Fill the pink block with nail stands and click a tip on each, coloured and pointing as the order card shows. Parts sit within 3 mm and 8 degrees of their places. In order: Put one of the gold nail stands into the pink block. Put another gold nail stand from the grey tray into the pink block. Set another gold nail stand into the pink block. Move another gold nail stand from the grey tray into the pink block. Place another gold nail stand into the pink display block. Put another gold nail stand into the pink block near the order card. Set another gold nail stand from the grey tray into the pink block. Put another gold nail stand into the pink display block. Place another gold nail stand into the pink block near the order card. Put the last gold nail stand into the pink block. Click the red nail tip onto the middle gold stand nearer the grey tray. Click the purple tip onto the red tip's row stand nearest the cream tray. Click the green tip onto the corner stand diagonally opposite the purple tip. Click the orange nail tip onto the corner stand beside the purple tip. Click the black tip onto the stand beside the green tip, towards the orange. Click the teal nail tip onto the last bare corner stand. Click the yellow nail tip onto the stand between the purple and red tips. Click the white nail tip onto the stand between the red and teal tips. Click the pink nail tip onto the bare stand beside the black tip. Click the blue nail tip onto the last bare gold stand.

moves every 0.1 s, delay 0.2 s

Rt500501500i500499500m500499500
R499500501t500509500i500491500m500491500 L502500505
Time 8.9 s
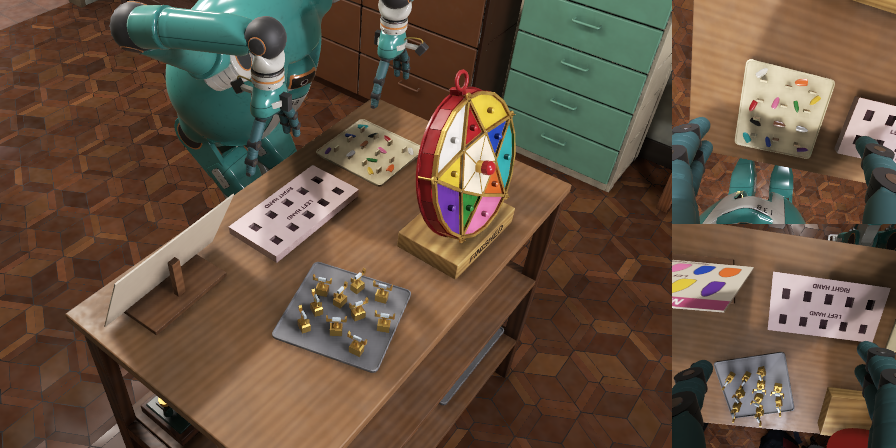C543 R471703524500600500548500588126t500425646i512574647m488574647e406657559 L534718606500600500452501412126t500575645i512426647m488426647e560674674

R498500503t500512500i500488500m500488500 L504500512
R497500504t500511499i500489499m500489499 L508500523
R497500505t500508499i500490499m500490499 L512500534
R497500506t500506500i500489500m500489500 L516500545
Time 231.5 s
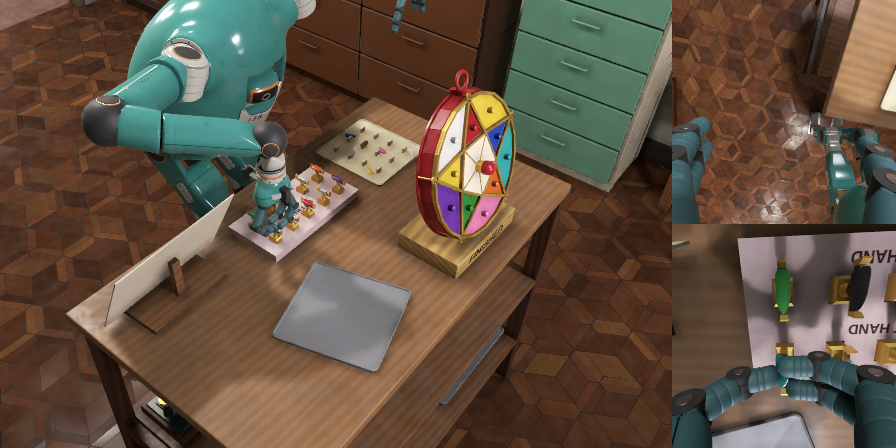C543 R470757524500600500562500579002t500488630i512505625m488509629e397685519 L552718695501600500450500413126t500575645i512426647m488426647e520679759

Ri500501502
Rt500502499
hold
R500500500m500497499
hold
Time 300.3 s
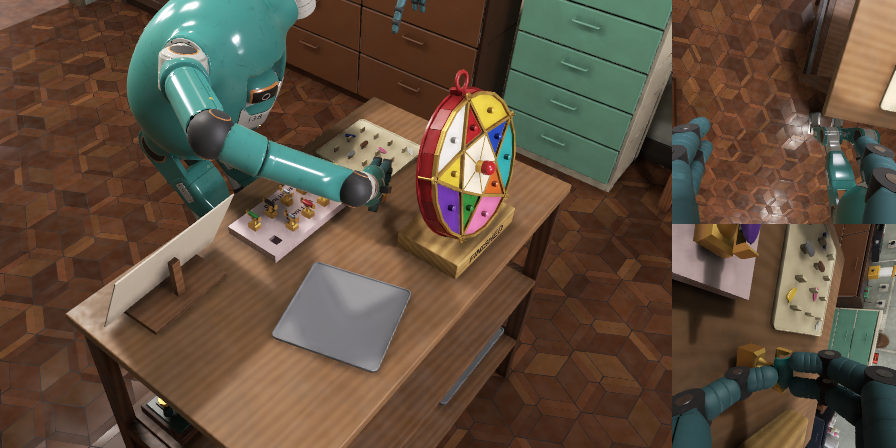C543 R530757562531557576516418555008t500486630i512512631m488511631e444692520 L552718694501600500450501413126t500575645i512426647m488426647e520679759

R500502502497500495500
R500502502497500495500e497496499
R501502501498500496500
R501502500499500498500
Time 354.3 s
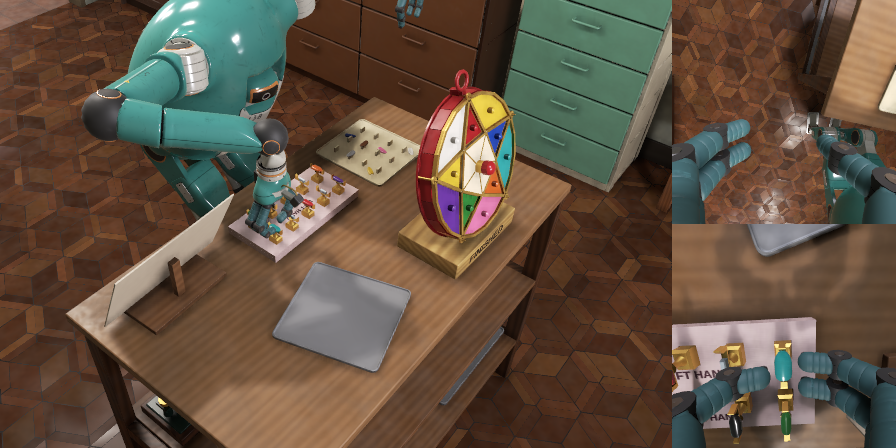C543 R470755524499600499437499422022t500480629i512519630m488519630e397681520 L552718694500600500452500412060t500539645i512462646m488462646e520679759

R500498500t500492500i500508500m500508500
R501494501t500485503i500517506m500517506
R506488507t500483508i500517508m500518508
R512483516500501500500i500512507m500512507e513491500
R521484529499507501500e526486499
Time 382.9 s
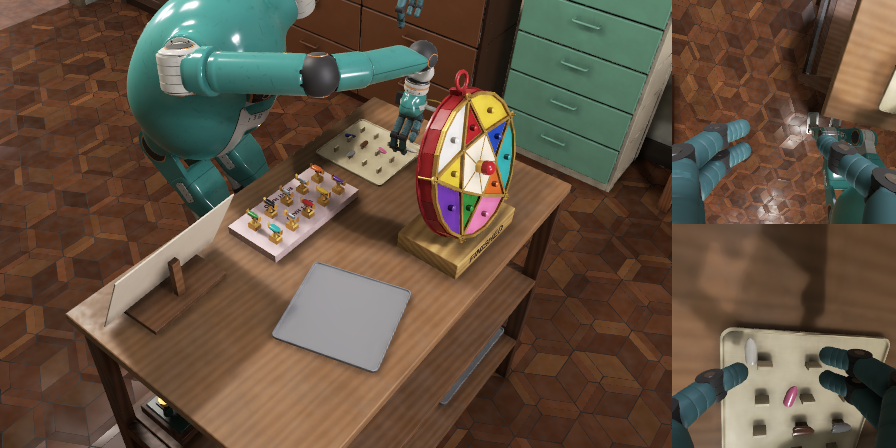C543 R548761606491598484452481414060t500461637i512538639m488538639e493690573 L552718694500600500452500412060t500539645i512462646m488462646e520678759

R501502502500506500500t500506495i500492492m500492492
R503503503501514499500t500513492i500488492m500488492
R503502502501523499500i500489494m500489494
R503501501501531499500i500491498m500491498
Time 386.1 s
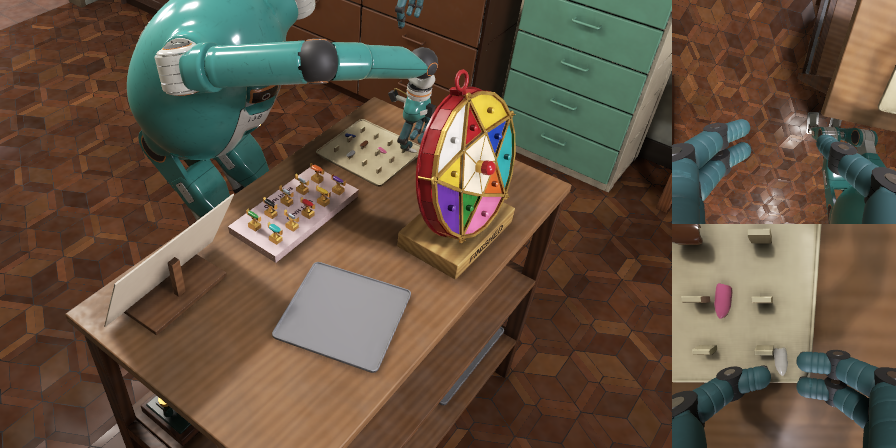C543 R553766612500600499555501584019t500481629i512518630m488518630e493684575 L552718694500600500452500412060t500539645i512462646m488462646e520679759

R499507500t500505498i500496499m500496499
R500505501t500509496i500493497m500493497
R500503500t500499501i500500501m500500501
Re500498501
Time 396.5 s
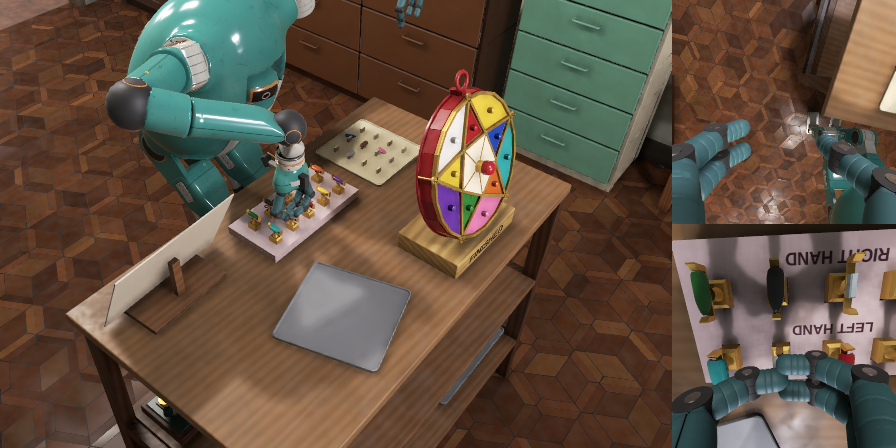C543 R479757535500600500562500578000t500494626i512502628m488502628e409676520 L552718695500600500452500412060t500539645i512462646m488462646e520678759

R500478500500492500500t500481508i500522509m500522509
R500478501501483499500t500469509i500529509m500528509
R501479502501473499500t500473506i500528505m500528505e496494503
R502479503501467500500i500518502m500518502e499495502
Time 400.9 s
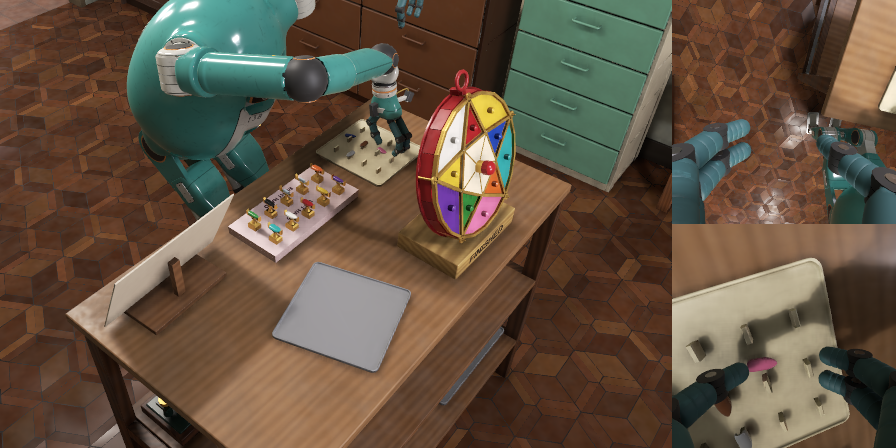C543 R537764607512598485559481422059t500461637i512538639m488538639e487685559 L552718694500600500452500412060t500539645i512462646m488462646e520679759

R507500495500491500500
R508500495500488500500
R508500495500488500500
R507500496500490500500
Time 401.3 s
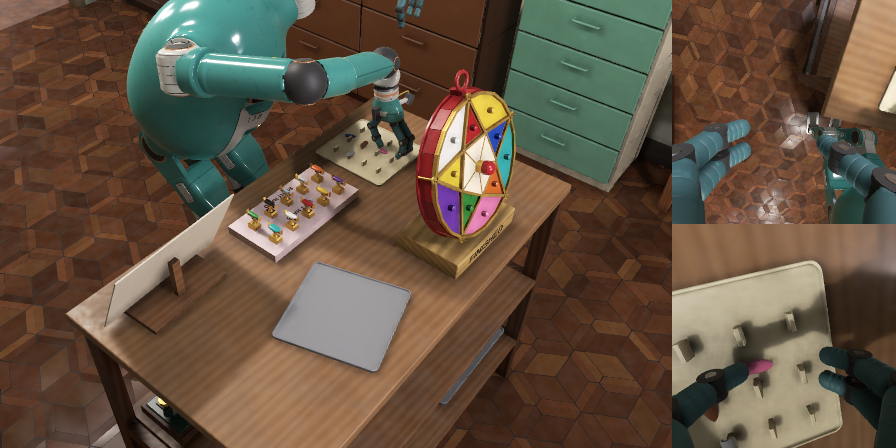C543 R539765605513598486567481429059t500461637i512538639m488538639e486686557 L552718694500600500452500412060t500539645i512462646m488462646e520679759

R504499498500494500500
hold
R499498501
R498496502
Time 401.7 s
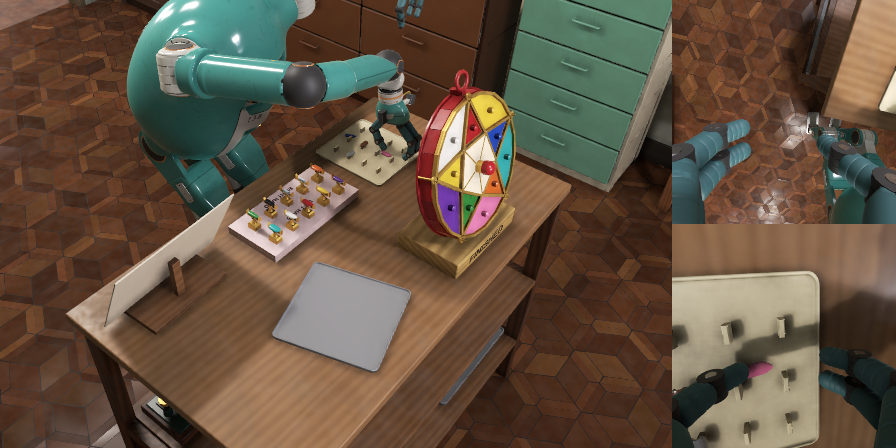C543 R542765604515598488576481438059t500461637i512538639m488538639e486687557 L552718694500600500452500412060t500539645i512462646m488462646e520679759

R499491501
R500488500e498490502
R500491500
hold
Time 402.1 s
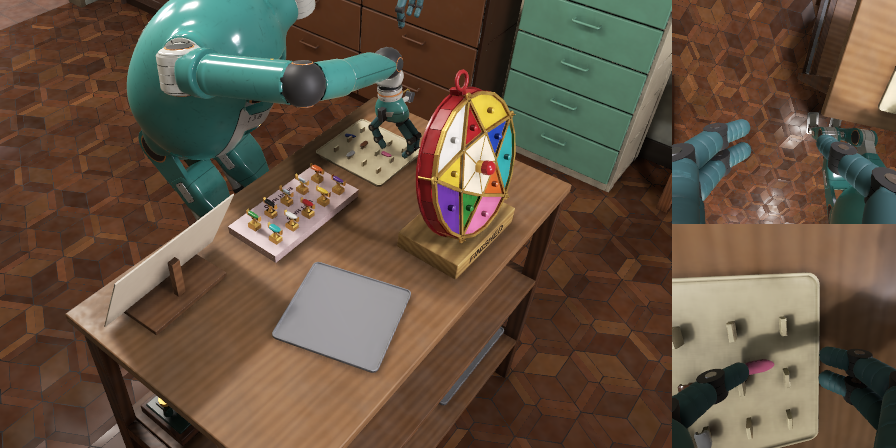C543 R541761605515598488576481437059t500461637i512538639m488538639e485684557 L552718694500600500452500412060t500539645i512462646m488462646e520678759

hold
hold
R497500499500506500500
R494500498500514500500
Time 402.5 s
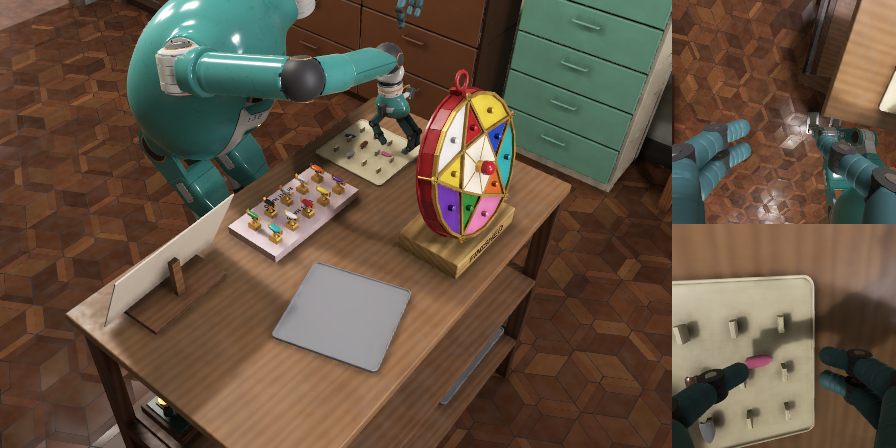C543 R541761605515598488576481437059t500461637i512538639m488538639e485684557 L552718694500600500452500412060t500539645i512462646m488462646e520678759

R494500497500523500500
R495500497500531500500
R495501498500536500500
R495501498500538500500
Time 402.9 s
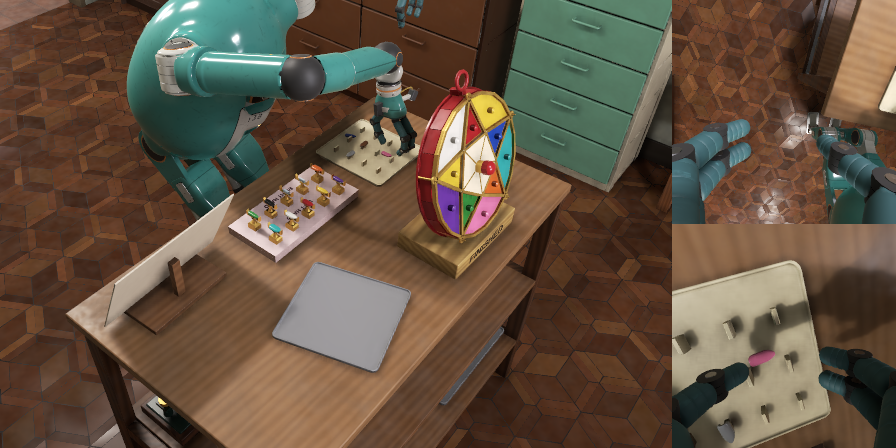C543 R539760603510598484551481416059t500461637i512538639m488538639e485683558 L552718694500600500452500412060t500539645i512462646m488462646e520678759

R495500498500539501500
R496500497500539501500e503497508
R496500498500536500500
R496500498500532500500
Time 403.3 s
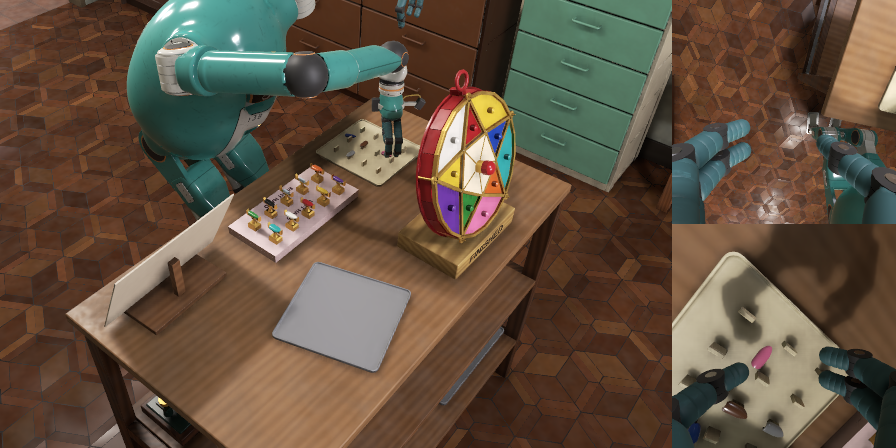C543 R537761602499598481496481402059t500461637i512538639m488538639e487683561 L552718694500600500452500412060t500539645i512462646m488462646e520678759

R495501497500524500500
R494500497500516500500
R496499498500508500500
R499500499
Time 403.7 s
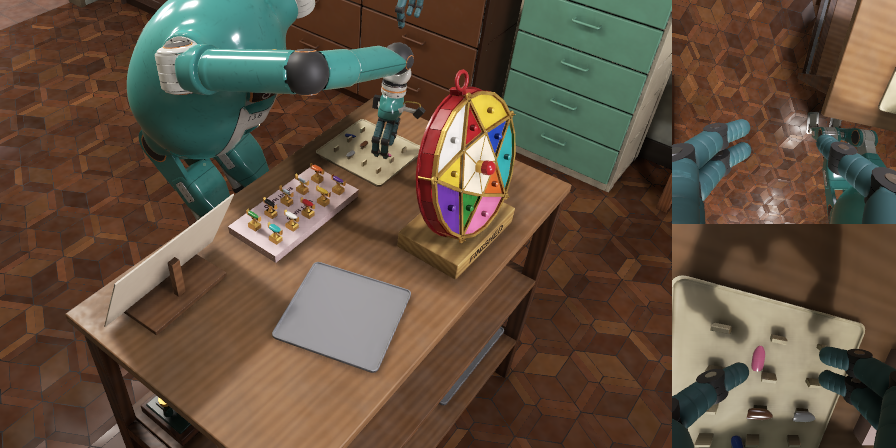C543 R534761601493598482460481410059t500461637i512538639m488538639e487682561 L552718694500600500452500412060t500539645i512462646m488462646e520678759

R500500500500500500500
hold
R500501500
R500506500
R501511500500499500500
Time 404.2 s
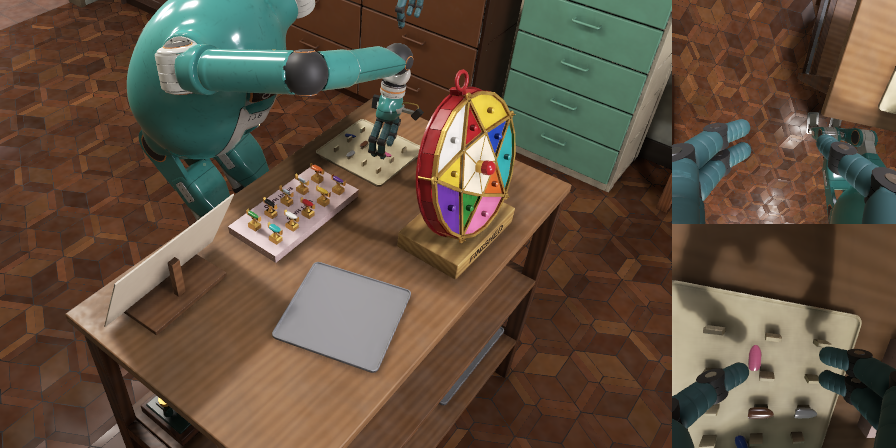C543 R534761601492598483458481411059t500461637i512538639m488538639e487682561 L552718694500600500452500412060t500539645i512462646m488462646e520678759

R501510500
R500507499500500500500
R496503496500504500500
R493501493500508500500
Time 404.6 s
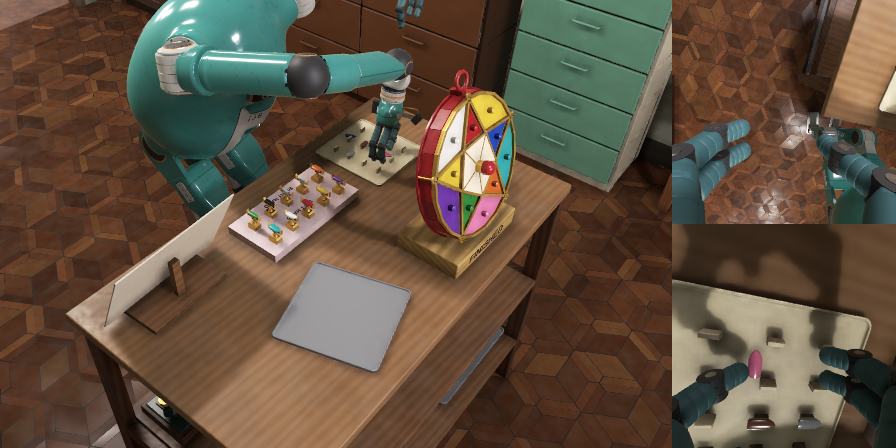C543 R534765601492598483458481411059t500461637i512538639m488538639e487685561 L552718694500600500452500412060t500539645i512462646m488462646e520678759

R491500491500511500500
R489500491500512500500
R489500491500511500500
R489500490500509500500
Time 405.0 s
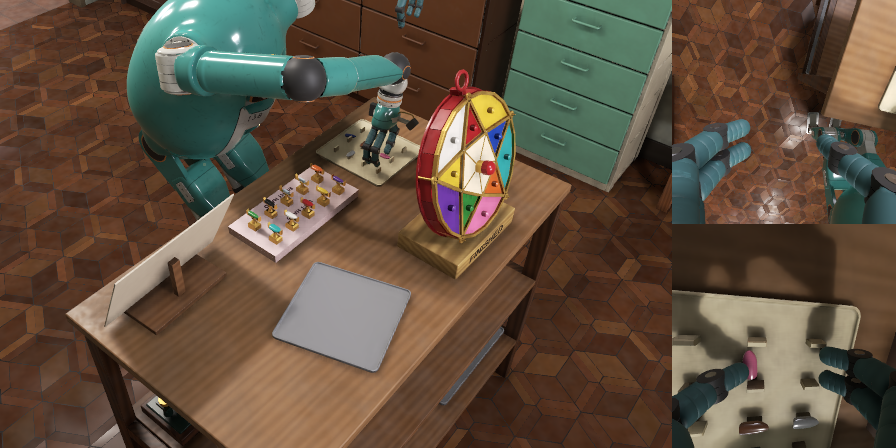C543 R529765597490598484444481419060t500461637i512538639m488538639e485684557 L552718694500600500452500412060t500539645i512462646m488462646e520678759

R489500489500506500500
R489500489500504500500
R491500488
R492500488500501501500
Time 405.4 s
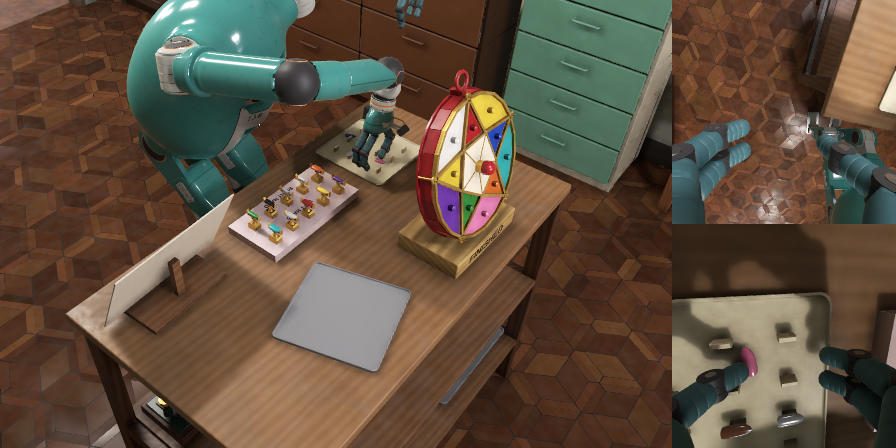C543 R525765592489598485437481424060t500461637i512538639m488538639e482683552 L552718694500600500452500412060t500539645i512462646m488462646e520678759

R492500488
R493500488e492494492
R494500489e493495493
R495499491
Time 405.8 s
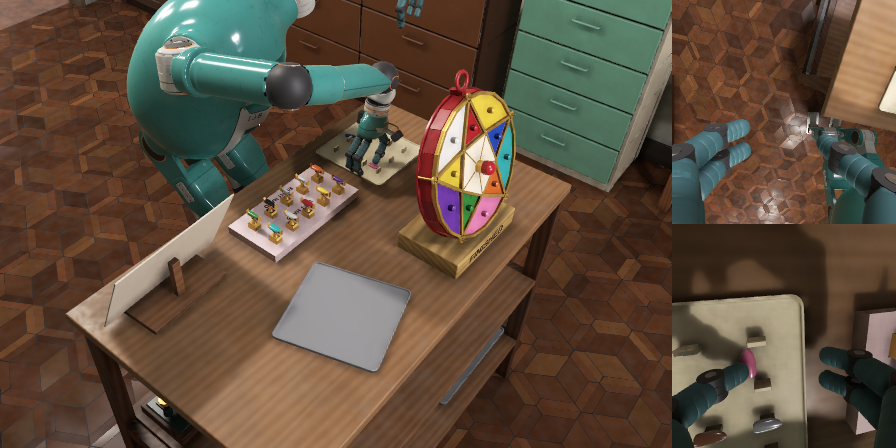C543 R522765588488598485437481425060t500461637i512538639m488538639e478682547 L552718694500600500452500412060t500539645i512462646m488462646e520678759

R497499495500499500500
hold
R500499501
R501496502
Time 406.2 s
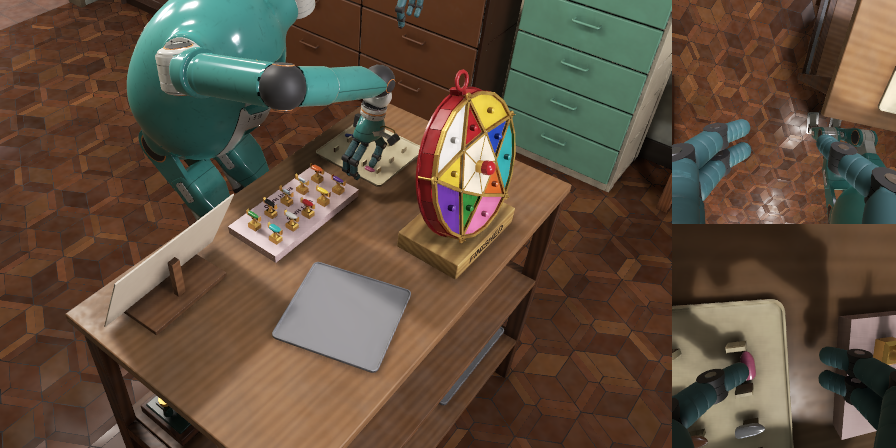C543 R520765585488598485438481424059t500461637i512538639m488538639e476681545 L552718694500600500452500412060t500539645i512462646m488462646e520678759

R501491502
R501488501
R500491500
hold
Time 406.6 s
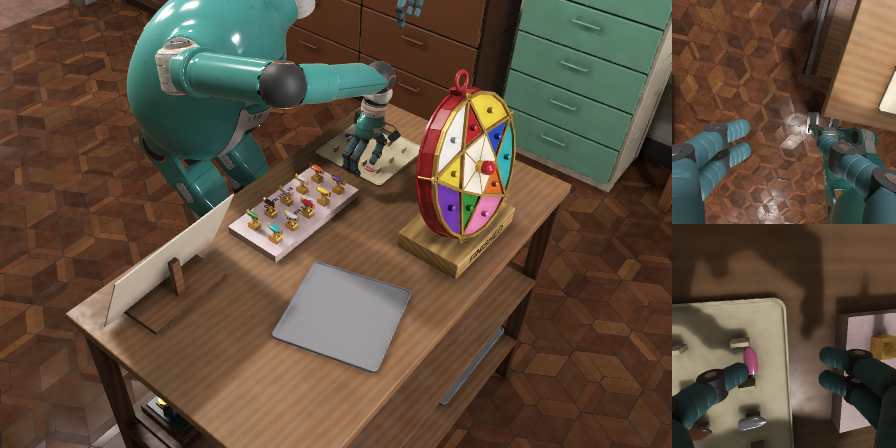C543 R520761586488598485438481424059t500461637i512538639m488538639e476679546 L552718694500600500452500412060t500539645i512462646m488462646e520678759

hold
hold
R501501500501500499500t500505495i500492492m500492492
R501501501502500498500t500512492i500488492m500488492
R502502502502500498500i500489493m500489493
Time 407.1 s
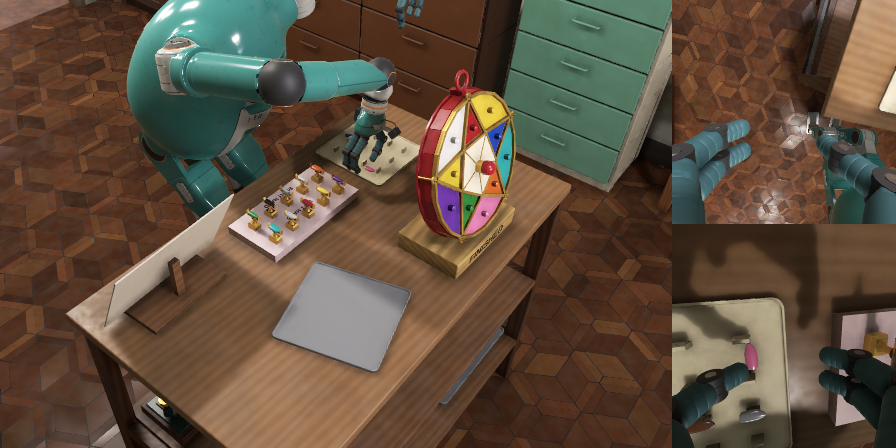C543 R521761586489598486437482424051t500464635i512533635m488533635e476679545 L552718694500600500452500412060t500539645i512462646m488462646e520678759

R502503504503500498500i500491498m500491498
R503504505503500497500t500503499i500489499m500489499
R504504505503501497500t500502500i500495500m500495500
R504504506504500497500t500503500i500495500m500495500
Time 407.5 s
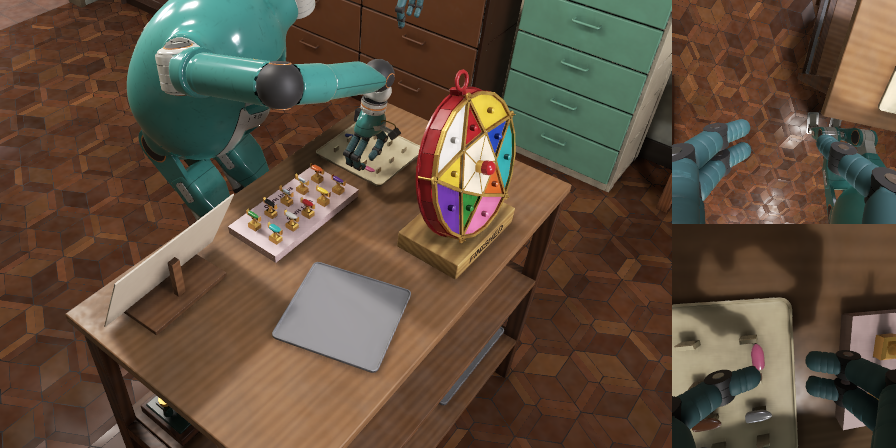C543 R522762587492599490437487424032t500473629i512522631m488522631e475680544 L552718694500600500452500412060t500539645i512462646m488462646e520678759

R504504506504500497500t500508500i500497500m500497500
R504504505504500497500t500505500
R503503504503500497500t500504500
R502503504503500498500t500499500
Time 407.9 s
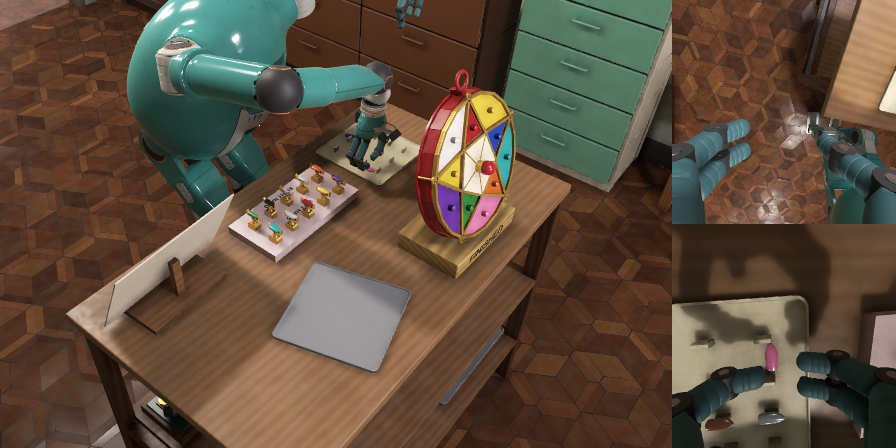C543 R524764590497600496436495423020t500479629i512517631m488517630e474682543 L552718694500600500452500412060t500539645i512462646m488462646e520678759

R502502503503500498500t500504498i500496498m500496498
R502502502t500503500i500500501m500500501
R501501501501500499500t500505498i500497499m500497499
Rt500500501i500502501m500502501
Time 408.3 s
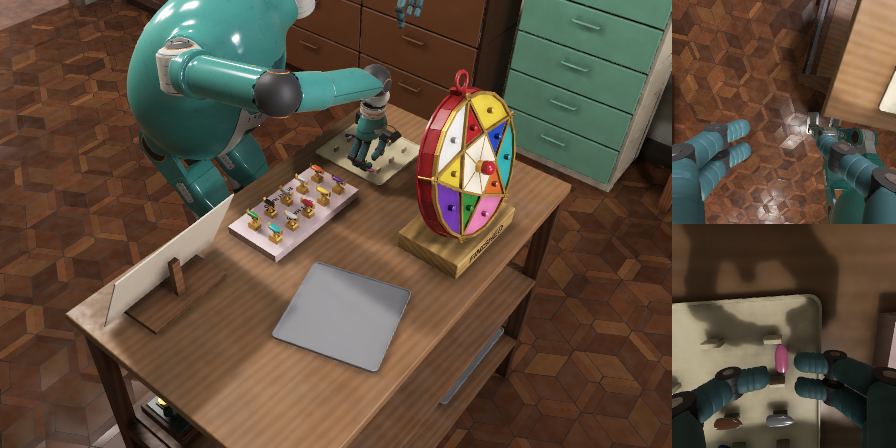C543 R525765591500600499436499423016t500482629i512515630m488515630e474683542 L552718694500600500452500412060t500539645i512462646m488462646e520678759

hold
Rt500499501
Ri500501500
R500501500
R500505500
R500510500
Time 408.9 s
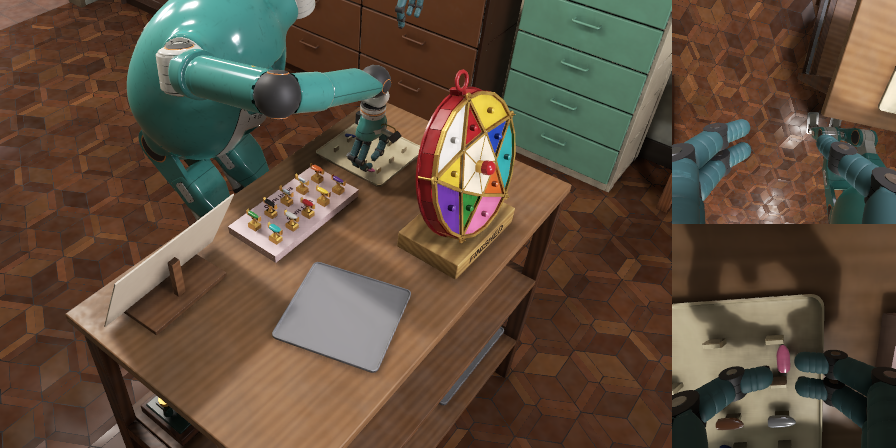C543 R525765592500600499436500423017t500482629i512517631m488517631e474683542 L552718694500600500452500412060t500539645i512462646m488462646e520678759

R500510500
R500508500
R500505500
R500503500
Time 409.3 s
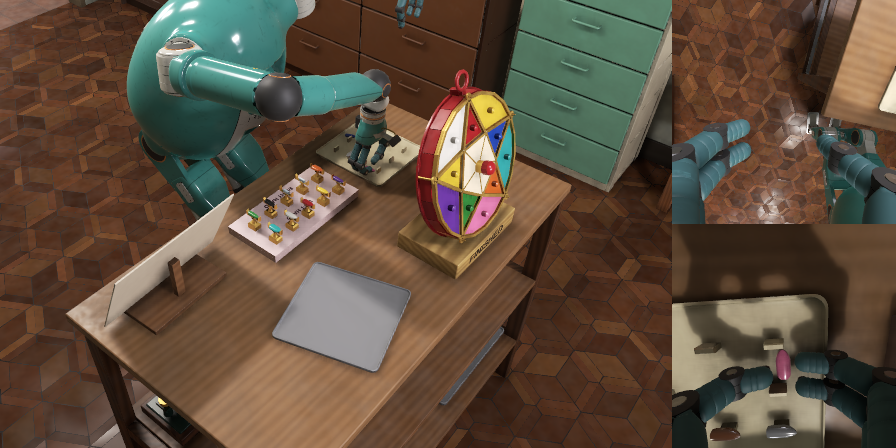C543 R525769592500600500436500423017t500482629i512517630m488517631e474685542 L552718694500600500452500412060t500539645i512462646m488462646e520678759

hold
hold
hold
Rt500505500i500495500m500495500
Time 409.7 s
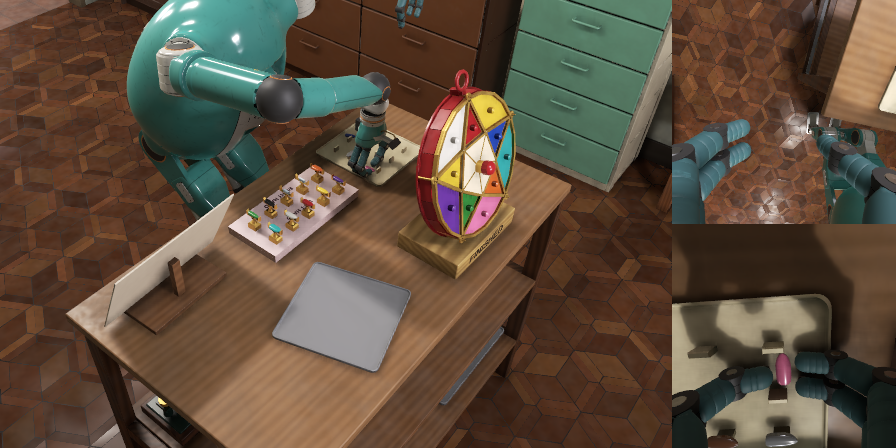C543 R525770592500600499436500423017t500483629i512516630m488516631e475686542 L552718694500600500452500412060t500539645i512462646m488462646e520678759

hold
Ri500495500m500495500
Rt500503500i500495500m500495500
Rt500503500i500495500m500495500
Rt500499500i500499500m500499500
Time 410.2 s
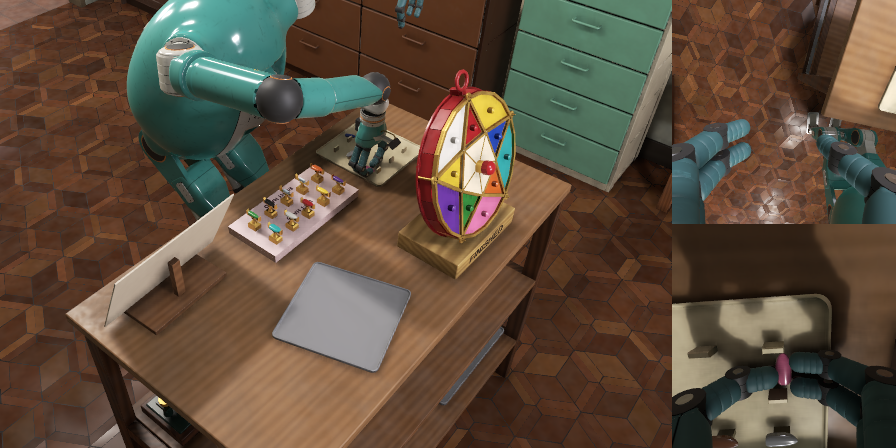C543 R525769592500600499436500423007t500487629i512511631m488512631e475686542 L552718694500600500452500412060t500539645i512462646m488462646e520678759

Rt500501498i500499498m500498498
Rt500502498i500498498
R500501500m500498498
R500501500t500504498i500497499m500497498
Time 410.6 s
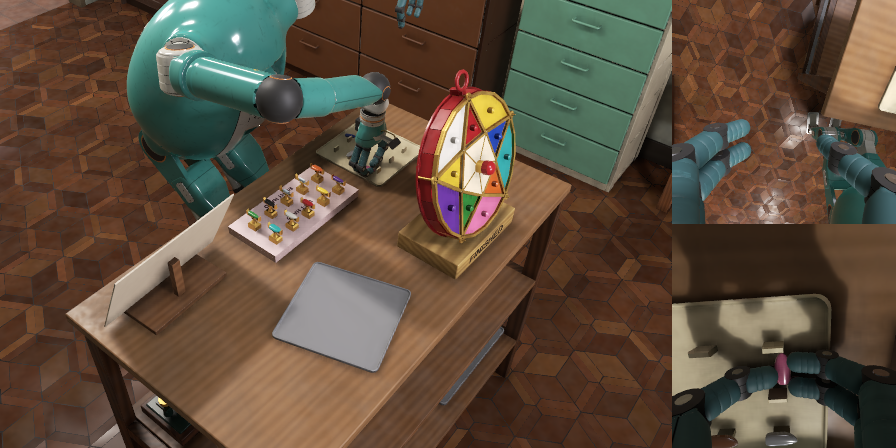C543 R525769592500600499436500423007t500487629i512511630m488511631e475686542 L552718694500600500452500412060t500539645i512462646m488462646e520678759

R500502500m500497499
hold
Rt500503499
hold
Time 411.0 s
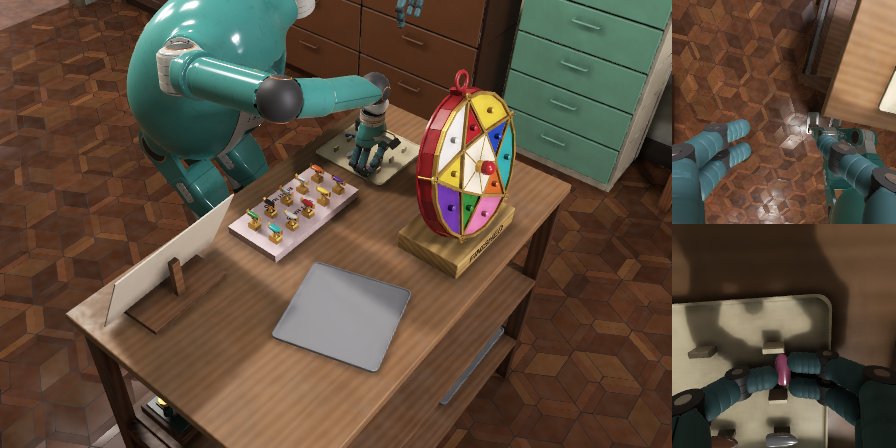C543 R525770592500600499436500423007t500487629i512511631m488511631e475686542 L552718694500600500452500412060t500539645i512462646m488462646e520678759

hold
R500501500
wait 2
R500498500
R500496500
R500494500
R499491499
R497483497
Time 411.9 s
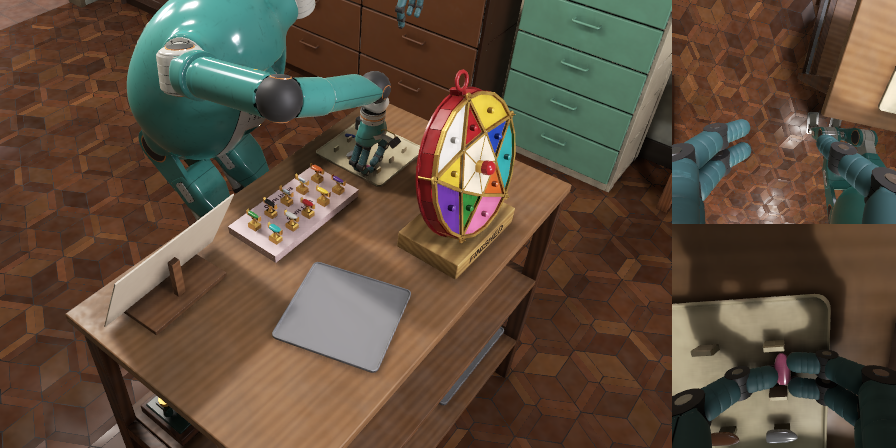C543 R525768592500600499436500423007t500486630i512510631m488511631e474685542 L552718694500600500452500412060t500539645i512462646m488462646e520678759

R492476495
R483471487
R473470479
R463476472500499500500
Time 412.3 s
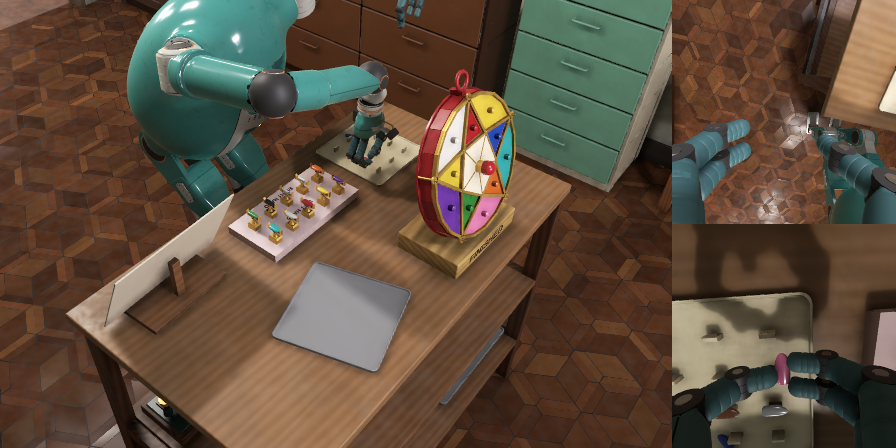C543 R521758589500600499436500423007t500486630i512510631m488511631e469680538 L552718695500600500452500412060t500539645i512462646m488462646e520678759

R458483468e452487472
R455490466e447493472
R454495465e444497475
R454499465
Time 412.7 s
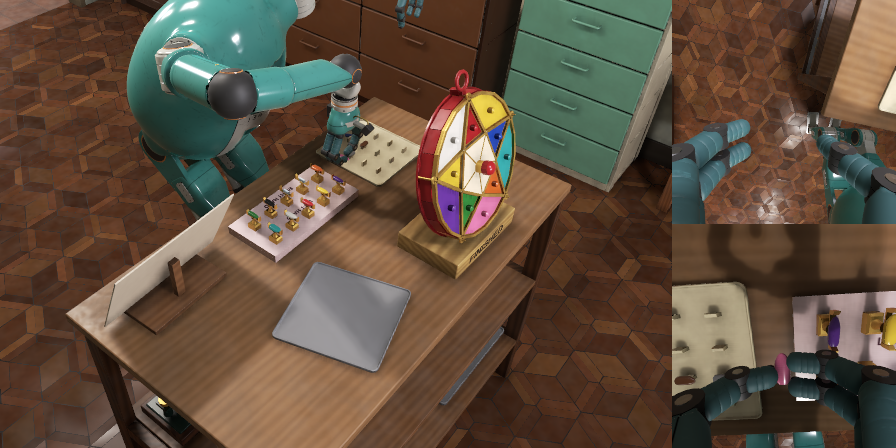C543 R500750574501600500437501423007t500486630i512510631m488511631e448675526 L552718694500600500452500412060t500539645i512462646m488462646e520678759

R455502466500499501500
R459505469
R466507473
R475507481
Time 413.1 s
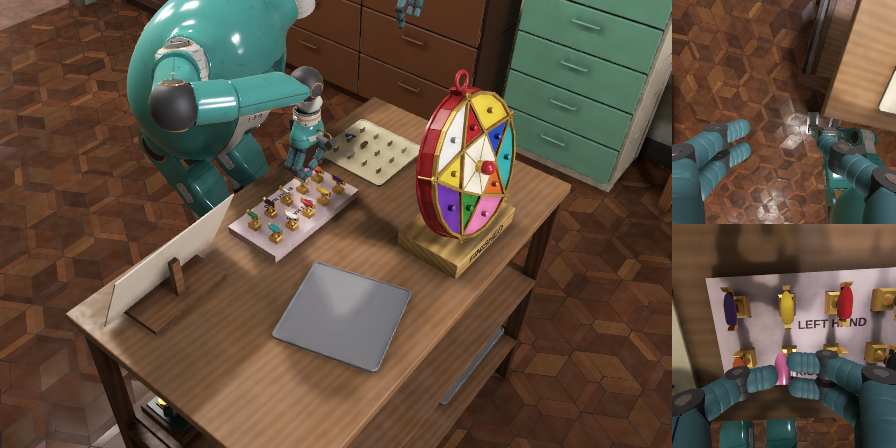C543 R481751560501600500437501422007t500486630i512510631m488511631e422677519 L552718694500600500452500412060t500539645i512462646m488462646e520678759

R484506488
R492504494
hold
R500500500500500500500
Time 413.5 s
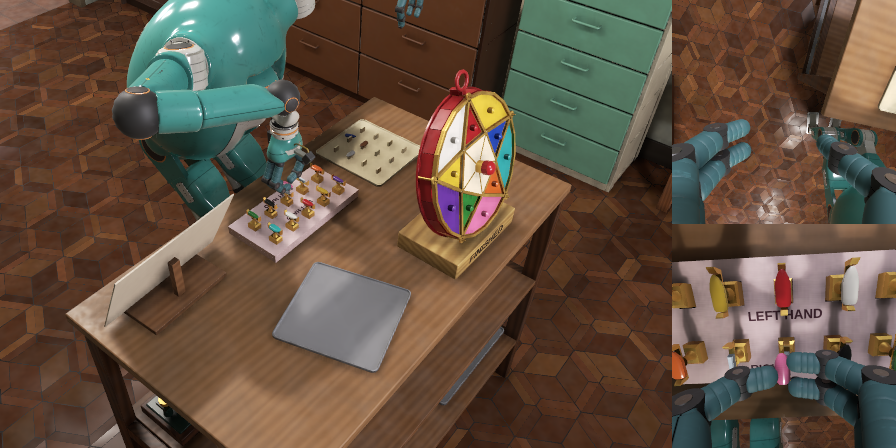C543 R475753555500600500437500422007t500486630i512510631m488511631e411679518 L552718694500600500452500412060t500539645i512462646m488462646e520678759

hold
Rt500505497
R500502500t500507496i500495498m500495498
R500504499500499500500
R500506499t500507496m500494497
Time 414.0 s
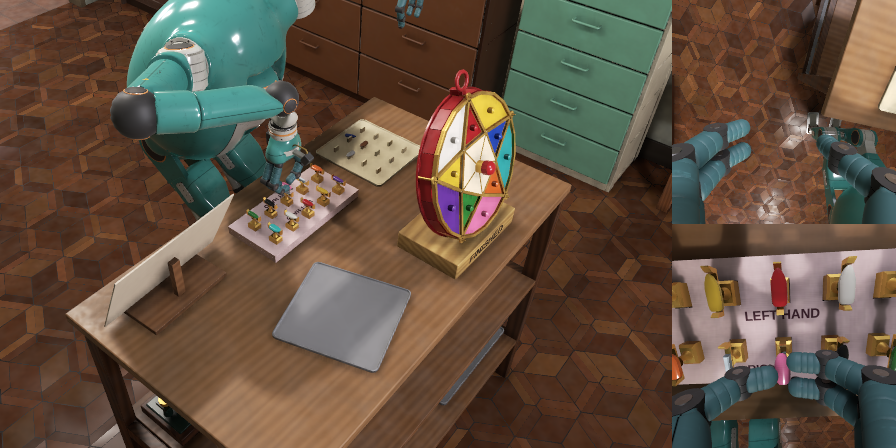C543 R475753555500600500437500422007t500487630i512510631m488511631e411679518 L552718694500600500452500412060t500539645i512462646m488462646e520678759

R500506500i500494497
R500505500
R500504500
hold
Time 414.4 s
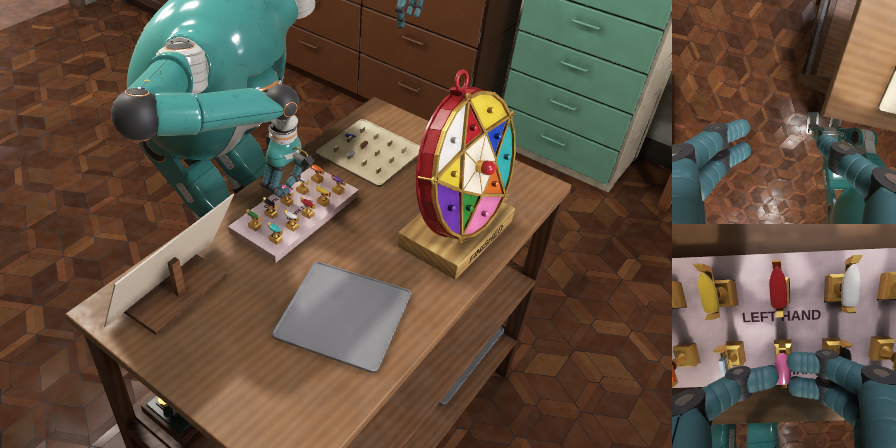C543 R475756555500600500438500421007t500487630i512510631m488511631e412680518 L552718694500600500452500412060t500539645i512462646m488462646e520678759

hold
R499502500
hold
Rt500508496i500492496m500492496
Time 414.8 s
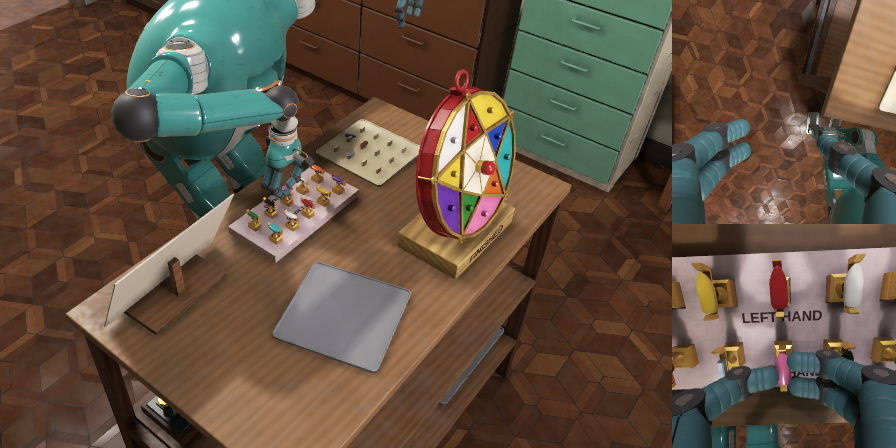C543 R475756555501600500438501421007t500487629i512511631m488511632e412680518 L552718695500600500452500412060t500539645i512462646m488462646e520678759

Rt500512492i500489493m500489493
Rt500514491i500488492m500487492
hold
Ri500487492
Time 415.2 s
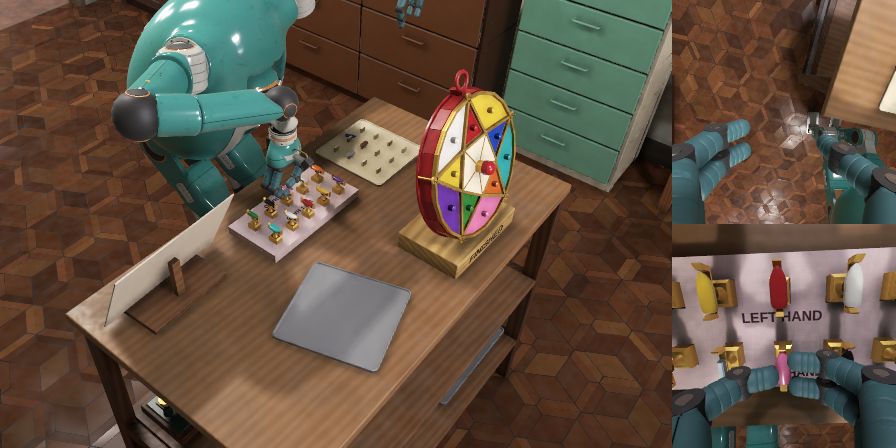C543 R475756555501600500438501421007t500487629i512511631m488511632e412680518 L552718695500600500452500412060t500539645i512462646m488462646e520678759

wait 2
R500503500
hold
R500504500
R500505501
